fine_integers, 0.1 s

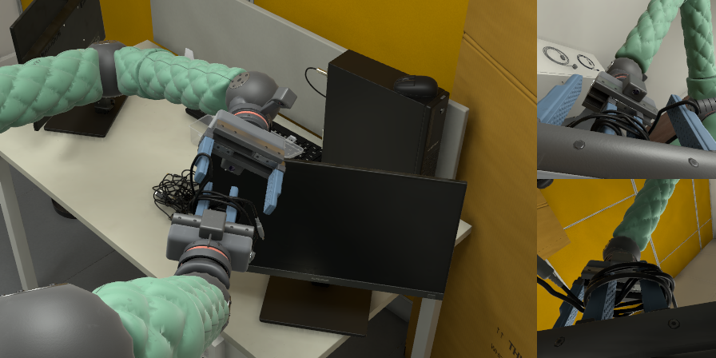R 586 160 600, 11 99 4, -99 10 14, 26. L 610 126 640, -11 -99 -3, -88 8 47, 96. Camera 638 -735 1373, 1 77 -64, 100 -1 1
58620,15965,59961,-10293,13224,12503,2607,61030,12599,64037,13705,-9331,7522,9644

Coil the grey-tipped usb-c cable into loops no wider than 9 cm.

58612,15980,59960,-10288,13211,12503,2775,61038,12568,63817,13869,-9012,7244,9646
